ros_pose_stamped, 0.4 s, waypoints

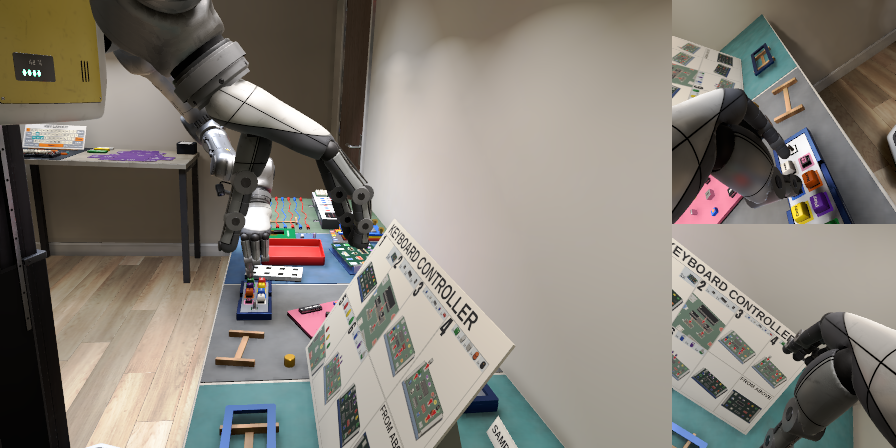R 625 -260 343, 4 2 -100, 91 41 5, 104, tips 9 -10 133, 25 112 135, 7 113 135, -11 113 131. L 375 224 84, 2 -3 -100, -40 92 -3, 11, tips 15 -31 135, 17 -70 135, 7 -47 80, -11 -43 71. Base. Camera 753 -665 480, -20 94 -28, 97 22 6
right_pose: {position: {x: 0.6247, y: -0.2600, z: 0.3433}, orientation: {x: 0.544, y: 0.839, z: 0.021, w: 0.012}}
right_gripper: {position: 0.1037}
right_thumb: {thumb_x: 0.0088, thumb_y: -0.0100, thumb_z: 0.1331}
right_index: {index_x: 0.0249, index_y: 0.1123, index_z: 0.1349}
right_middle: {middle_x: 0.0065, middle_y: 0.1127, middle_z: 0.1353}
right_ring: {ring_x: -0.0114, ring_y: 0.1131, ring_z: 0.1313}
left_pose: {position: {x: 0.3748, y: 0.2236, z: 0.0843}, orientation: {x: -0.202, y: 0.979, z: -0.015, w: 0.006}}
left_gripper: {position: 0.0109}
left_thumb: {thumb_x: 0.0153, thumb_y: -0.0312, thumb_z: 0.1346}
left_index: {index_x: 0.0166, index_y: -0.0697, index_z: 0.1350}
left_middle: {middle_x: 0.0071, middle_y: -0.0469, middle_z: 0.0803}
left_ring: {ring_x: -0.0108, ring_y: -0.0434, ring_z: 0.0712}
base: {forward: 0.0000, left: 0.0000, turn_left: 0.000}

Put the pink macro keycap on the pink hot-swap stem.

right_pose: {position: {x: 0.6256, y: -0.2597, z: 0.3424}, orientation: {x: 0.544, y: 0.839, z: 0.021, w: 0.012}}
left_pose: {position: {x: 0.3752, y: 0.2237, z: 0.1033}, orientation: {x: -0.202, y: 0.979, z: -0.025, w: 0.005}}
left_gripper: {position: 0.0115}
left_thumb: {thumb_x: 0.0151, thumb_y: -0.0309, thumb_z: 0.1346}
left_index: {index_x: 0.0163, index_y: -0.0701, index_z: 0.1350}
left_ring: {ring_x: -0.0108, ring_y: -0.0434, ring_z: 0.0714}
